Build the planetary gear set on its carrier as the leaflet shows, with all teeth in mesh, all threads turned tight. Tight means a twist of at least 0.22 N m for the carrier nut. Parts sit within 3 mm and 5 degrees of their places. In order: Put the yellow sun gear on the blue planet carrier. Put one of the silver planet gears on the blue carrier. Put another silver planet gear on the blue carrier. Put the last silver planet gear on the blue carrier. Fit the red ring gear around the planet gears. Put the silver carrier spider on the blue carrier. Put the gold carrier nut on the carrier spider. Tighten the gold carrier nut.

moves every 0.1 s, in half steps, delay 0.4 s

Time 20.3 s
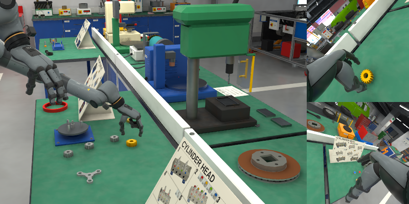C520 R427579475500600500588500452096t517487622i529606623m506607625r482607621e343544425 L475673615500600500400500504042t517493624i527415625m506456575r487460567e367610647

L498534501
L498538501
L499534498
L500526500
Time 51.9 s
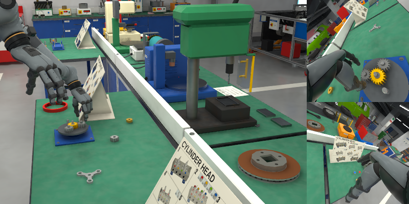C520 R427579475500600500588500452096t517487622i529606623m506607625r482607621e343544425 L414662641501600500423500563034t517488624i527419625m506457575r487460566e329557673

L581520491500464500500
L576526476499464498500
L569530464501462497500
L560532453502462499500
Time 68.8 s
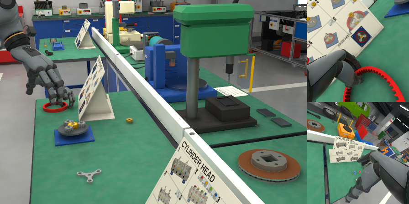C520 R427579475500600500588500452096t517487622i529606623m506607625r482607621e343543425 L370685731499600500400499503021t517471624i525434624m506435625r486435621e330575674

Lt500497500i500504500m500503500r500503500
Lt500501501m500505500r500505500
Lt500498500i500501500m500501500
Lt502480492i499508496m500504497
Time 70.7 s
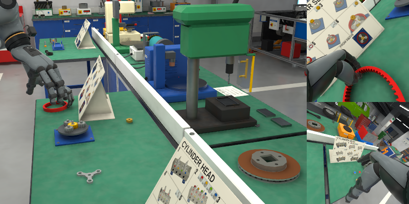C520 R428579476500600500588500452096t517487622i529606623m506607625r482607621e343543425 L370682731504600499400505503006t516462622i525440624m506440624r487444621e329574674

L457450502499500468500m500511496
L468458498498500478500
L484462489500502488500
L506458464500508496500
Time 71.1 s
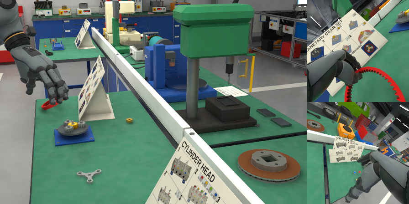C520 R427579475500600500588500452096t517487622i529606623m506607625r482607621e343543425 L365669731529596499404529503006t517463622i525441624m506441623r487444621e324568675

L526456438500514500500
L538458419499518503500
L543462407499520503500
L545466403499522503500
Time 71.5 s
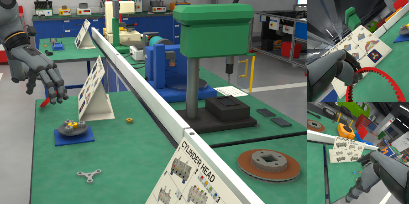C520 R427579476500600500588500452096t517487622i529606623m506607625r482607621e343543425 L359660731547588498412547503006t517464623i525441623m506441624r487444621e321567675

L547468402499524503500
L547470402498524501500
L548472401498522501500
L548474401501522502500e484472484
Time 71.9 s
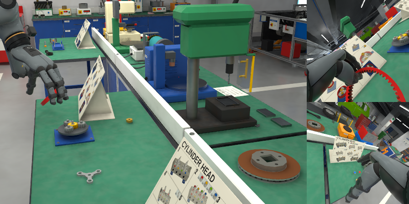C520 R427579476500600500588500452096t517487622i529606623m506607625r482607621e343543425 L366652715547588493413547514006t517464623i525441623m506441624r487444621e319552672

L546476401501524502500
L546476401498522501500
L547478402498522501500
L547478402501522502500
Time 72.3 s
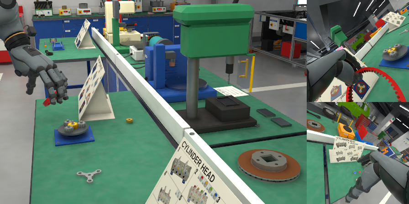C520 R427579476500600500588500452096t517487622i529606623m506607625r482607621e343543425 L377646693545588485417547528006t517464623i525441623m506441624r487444621e316541668

L548478401501522502500
L547482400499522503500
L546484401500522500500
L544488409500522500500t507463479i499518492
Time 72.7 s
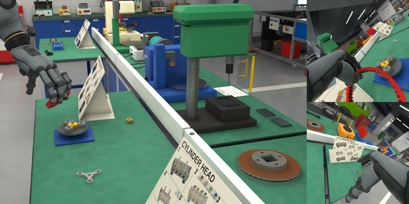C520 R427579475500600500588500452096t517487622i529606623m506607625r482607621e343544425 L387642671542588477423547542006t517464623i525441623m506441624r487444621e314537665

L539494421501518502500
L526502442501510502500
L515506466500504500500
L505504485
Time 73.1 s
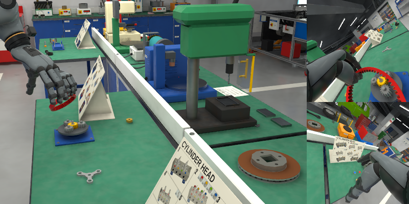C520 R427579475500600500588500452096t517487622i529606623m506607625r482607621e343544425 L398639649537588471431547555006t517464623i525441623m506441624r487444621e315537665

hold
L497496499501500502500
hold
hold
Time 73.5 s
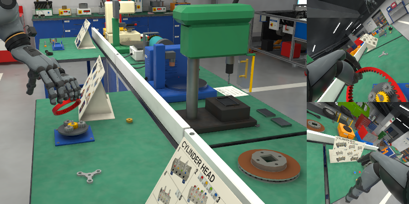C520 R428579475500600500588500452096t517487622i529606623m506607625r482607621e343544425 L404640636534588468436547560006t517464623i525441623m506441624r487444621e318541668

L499510498502502503500
L502526496
L507536496504502502500
L509540492505504504500
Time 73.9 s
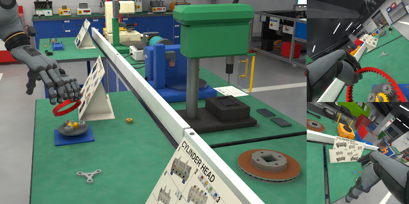C520 R427579476500600500588500452096t517487622i529606623m506607625r482607621e343544425 L404640636534588467436547560006t517464623i525441623m506441624r487444621e318542668

L512538486510502508500
L517534481516500516500
L519530477522502522500
L521526476524502525500
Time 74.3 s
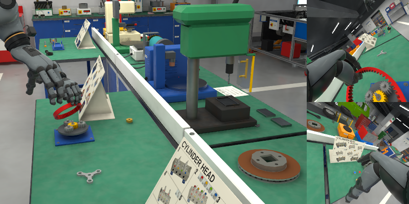C520 R427579475500600500588500452096t517487622i529606623m506607625r482607621e343544425 L405646635533589468436546562006t517464623i525441623m506441624r487444621e320546670

L518524480524500525500
L516524484523498523500
L512526486522498522500e538518501
L510526485519500521500e554510496
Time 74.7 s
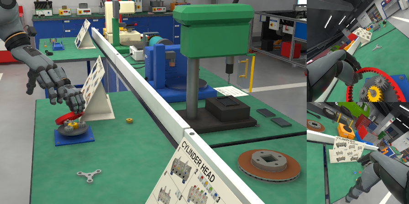C520 R427579476500600500588500452096t517487622i529606623m506607625r482607621e343544425 L408654632525593474434536566006t517464623i525441623m506441624r487444621e324553672

L507518491515500517500e544502495
L499508498508500509500e521498497
Le508498498
hold
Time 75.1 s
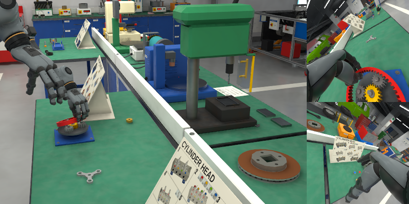C520 R427579476500600500588500452096t517487622i529606623m506607625r482607621e343544425 L412662628506600493429509570006t517464623i525441623m506441624r487444621e331559673

hold
Lt509463479
L500498500
L503500498505498504500
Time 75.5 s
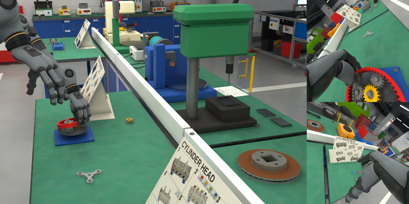C520 R428579475500600500588500452096t517487622i529606623m506607625r482607621e343543425 L413664627499600500429500570006t516464623i525441623m506441624r487444621e337559673

L505504497507498508500
L505506497507500508500
L503508498507500508500
L503508498509500507500
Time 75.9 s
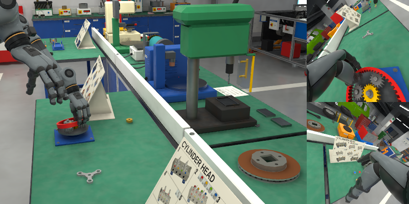C520 R427579476500600500588500452096t517487622i529606623m506607625r482607621e343543425 L413665627500600499429500571006t517464623i525441623m506441624r487444621e337559673

L501508497510500508500
L501508497508498509500
L502508499508498509500
L502510499507500508500
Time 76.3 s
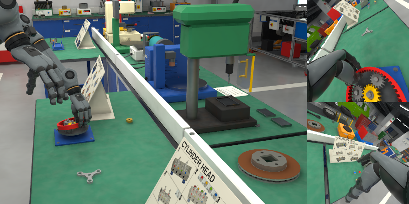C520 R427579475500600500588500452096t517487622i529606623m506607625r482607621e343543425 L414666627495600504429494570006t518464623i525441623m506441624r487444621e341559672

L501510497507500508500
L501510497508500509500
L502512499508500509500
L502510499507500508500
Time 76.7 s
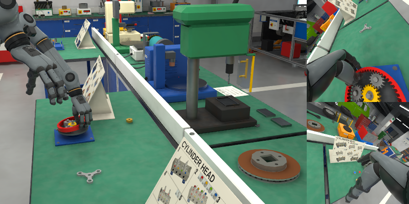C520 R427579475500600500588500452096t517487622i529606623m506607625r482607621e343543425 L414669626490599510429486569006t518464623i525441624m506441624r487444621e347558670

L501506497509500507500
L501506497509500507500
L501510497509500507500
L500496500500500500500
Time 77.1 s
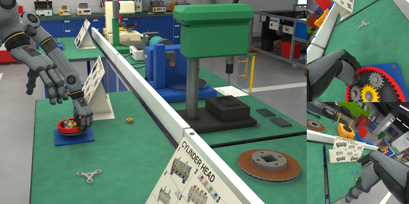C520 R428579475500600500588500452096t517487622i529606623m506607625r482607621e343543425 L415672626485598515430479568006t517463622i525440624m506440625r487444621e353558668

L498496501497500499500
hold
hold
hold
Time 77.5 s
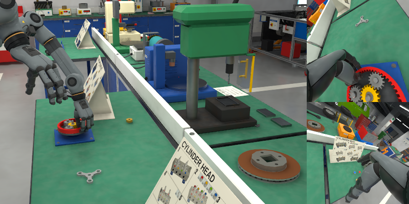C520 R427579475500600500588500452096t517487622i529606623m506607625r482607621e343543425 L415673626481596520431473567007t517464623i525441623m506441624r487444621e358557666

hold
L498500501500500500500t506469485i499515495m500509496
Lt502488496i500506499m500504499
Lt500501500i500499500m500499500
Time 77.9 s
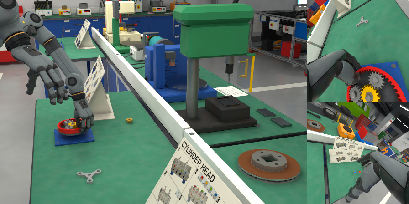C520 R427579476500600500588500452096t517487622i529606623m506607625r482607621e343543425 L415673626482597518431475568007t517463622i525441623m506441624r487444621e356557667

Lt500501500m500499500r500498500
Lt500501500i500498500m500498500r500497500
Lt500501500i500498500m500497500r500496500
Lt500505500i500495500m500494500r499494500
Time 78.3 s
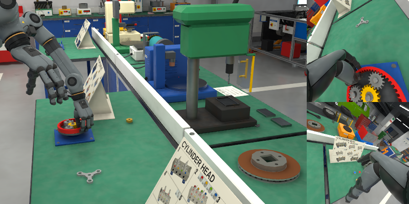C520 R427579475500600500588500452096t517487622i529606623m506607625r482607621e343543425 L415672626482597517431475568007t517464623i525440624m506440625r487444621e355557667

Lt500507500i501493500m500493500r499492500
Lt500506500
Lt500503500i500498500m500498500
Li500501500m500501500
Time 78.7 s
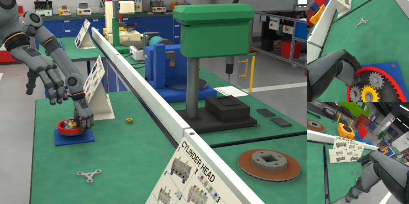C520 R427579475500600500588500452096t517487622i529606623m506607625r482607621e343543425 L415672626482597518431475568012t517466623i525438624m506439624r486441621e356557667

L500490500i500503500
L500478500i500502501
L500464500
L499452498
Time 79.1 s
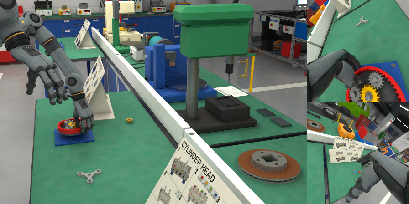C520 R427579475500600500588500452096t517487622i529606623m506607625r482607621e343543425 L415673626482597518431474568025t517473623i526431624m506432624r486434621e356557667

L500452500e472486507
L500460500
L500478500
L500492500
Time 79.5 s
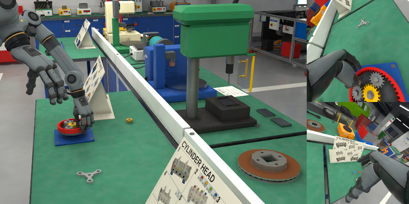C520 R427579475500600500588500452096t517487622i529606623m506607625r482607621e343543425 L415668626482597518431475568023t517473623i525434625m506434624r486433621e354555667

hold
hold
hold
Lt500503501i501495501m500503499r500501500
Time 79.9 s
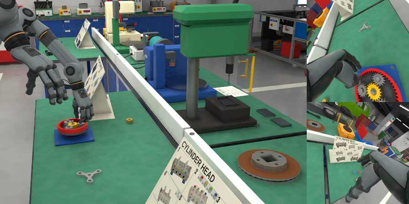C520 R427579475500600500588500452096t517487622i529606623m506607625r482607621e343543425 L415660626482597518431475568023t517473623i525434625m506434624r486433621e349552668

Lt500514503i502483503m500514488r501509495
Lt500528501i503470501m500523469r502525476
Lt500533499i503468498m500519457r501525460
Lt500527496i502477496m500506468r500515454
Li501489497m500501484
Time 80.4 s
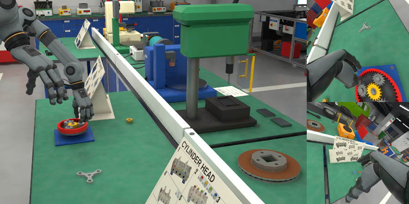C520 R427579475500600500588500452096t517487622i529606623m506607625r482607621e343543425 L415660626482597518431474568023t517473623i525434625m506434624r486433621e349552668

Lm500501494r500500488
Lm500501495r500500496
Lr500500498
Lm500499498
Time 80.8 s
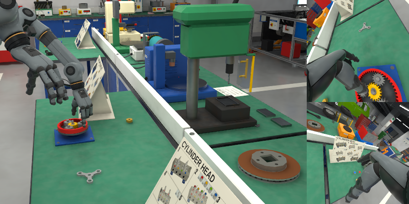C520 R427579475500600500588500452096t517487622i529606623m506607625r482607621e343543425 L415660626482597518431474568062t517506624i529398625m506457582r487461582e349552668

hold
hold
hold
hold
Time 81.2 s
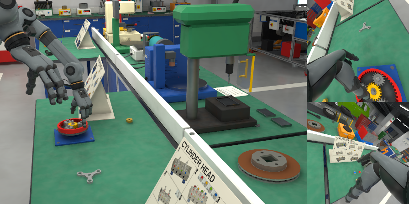C520 R427579475500600500588500452096t517487622i529606623m506607625r482607621e343543425 L415660626482597518431474568070t517512622i529396624m506457576r487460568e349552668

Le491510505
Le491522508
Le485520509
Le488520507
Le488522507
Le488520507
Le491522505
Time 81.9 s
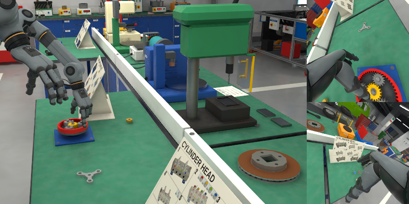C520 R427579475500600500588500452096t517487622i529606623m506607625r482607621e343543425 L415660626482597518431474568070t517512622i529396624m506456575r487460567e347554669

Le487520505
Le489522504
Le487522505
L500500500502500499500e487524505
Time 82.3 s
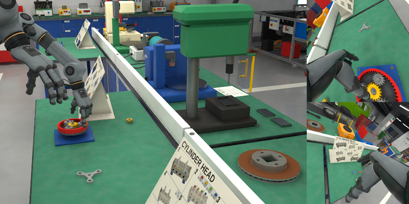C520 R427579475500600500588500452096t517487622i529606623m506607625r482607621e343543425 L415660626482597518431475568070t517512622i529396624m506456575r487460567e345559671

Le490524503
hold
hold
hold
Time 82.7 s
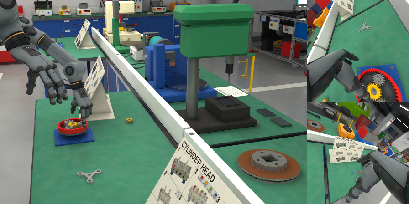C520 R427579475500600500588500452096t517487622i529606623m506607625r482607621e343543425 L415660626482597518431475568070t517512622i529396624m506456575r487460567e342563672

hold
hold
L505502485t500488502i499505501
L512506470499498498500t500483500i499511501
L520510448496496498500t500483496i499510500
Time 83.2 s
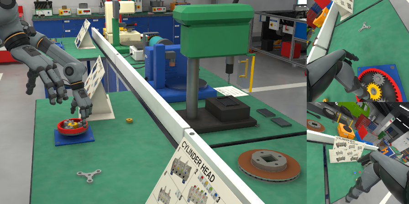C520 R427579475500600500588500452096t517487622i529606623m506607625r482607621e343543425 L415660626482597518431474568070t517513622i529396624m506456575r487460567e341566673

L525514429495494496500t500486490i499508499
L529518415496494493500t501487486i500507494
L530518410495494491500t500489489i499511487e544550481
L523512426494496494500t500490494i499511485e514582485
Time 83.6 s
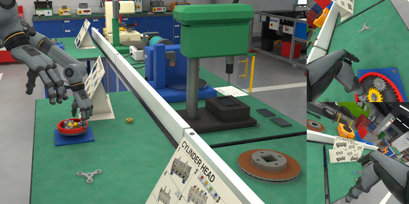C520 R427579475500600500588500452096t517487622i529606623m506607625r482607621e343543425 L416661622483597517430476567053t517500623i528405626m506456575r487460567e342568672

L515508454497496495500t500492498i500510489e485606483
L510508471498496497500i499510495e475600482
L511506472498496497500t500497499i500501500r500500499e482590474
L510506471498498497500t501489497i500508497m500500498r500500498e487576470
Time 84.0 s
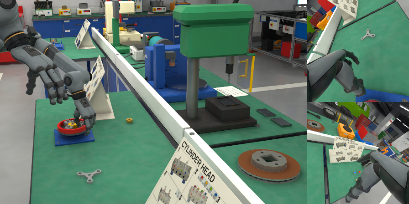C520 R427579475500600500588500452096t517487622i529606623m506607625r482607621e343543425 L423664603486598512426481565030t517484609i527418617m506456575r487460567e352577669

L514508461498498497500t500499500i500503500m500500501r500499500e492574463
L522514436497494495500t500503500i500503499m500500501r500500501e497598437
L529518415496492493500t500497499i499509497m500500499r500500499e501612411
L533520406495492491500t500502500i500500501m500499500r500501500e504600397
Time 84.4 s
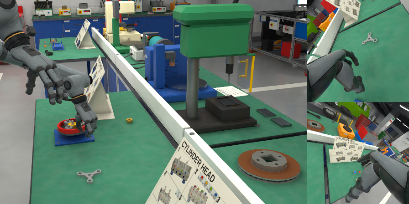C520 R427579476500600500588500452096t517487622i529606623m506607625r482607621e343543425 L426666596488599510424484563019t517477608i526427610m506456575r487460567e349599664

L532522402496492489500t500497499i500504499m500500499r500500499e506580396
L532524402496492489500t499504501i500495502m500500501r500500501e506564396
L533526406495492491500e505550399
L529528413495494491500t500503501i500497501e504536409
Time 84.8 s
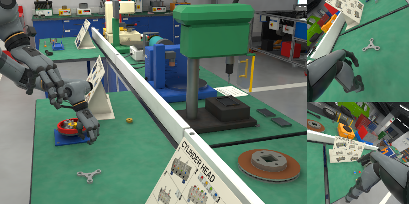C520 R427579475500600500588500452096t517487622i529606623m506607625r482607621e343543425 L430669583490599507421488560015t518475607i526432608m506456575r487460567e348619651

L523528426497496490500e501524427
L515526451498496492500e500512453
L508522474e500504477
L503512489
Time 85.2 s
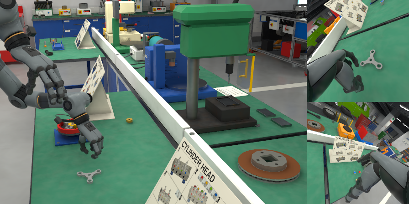C520 R427579475500600500588500452096t517487622i529606623m506607625r482607621e343543425 L437674563496600502417495555015t517475607i526432609m506456575r487460566e349634628

hold
hold
hold
L500482500
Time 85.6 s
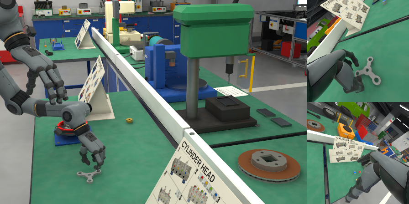C520 R427579475500600500588500452096t517487622i529606623m506607625r482607621e343543425 L441681551499600500415499552017t517477608i526431609m506456575r487460567e350637617

L502468499
L505476497500502500500
L507494496
L507512496
L503526498
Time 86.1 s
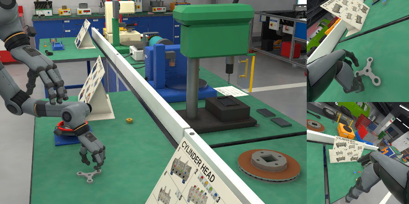C520 R427579475500600500588500452096t517487622i529606623m506607625r482607621e343543425 L441679551500600500415500553017t517477608i526431609m506456575r487460567e350637617

L500520500
hold
hold
L501516502
